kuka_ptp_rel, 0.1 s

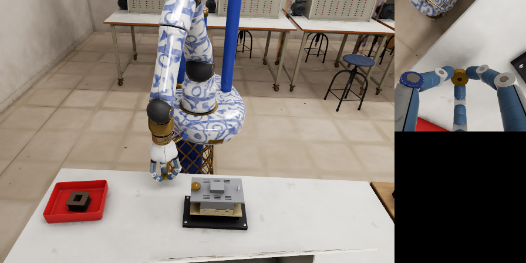R joints 27 26 -3 127 3 27 -37, 371 -172 47, -1 1 -100, 100 9 -1, 20, tips 0 -19 146, 15 9 146, -16 9 146. Torso joints 574. Base. Camera 1026 -203 703, -79 16 -59, 18 98 3

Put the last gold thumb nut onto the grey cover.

PTP_REL {A1 -0.05, A2 -1.26, A3 -0.11, A4 -0.31, A5 -0.16, A6 1.57, A7 0.10}
GRIP(5.2)
SET_thumb({thumb_x 0.0, thumb_y 1.2, thumb_z -0.7})
SET_index({index_x -1.3, index_y -1.2, index_z -0.8})
SET_middle({middle_x 2.2, middle_y -1.1, middle_z -1.3})
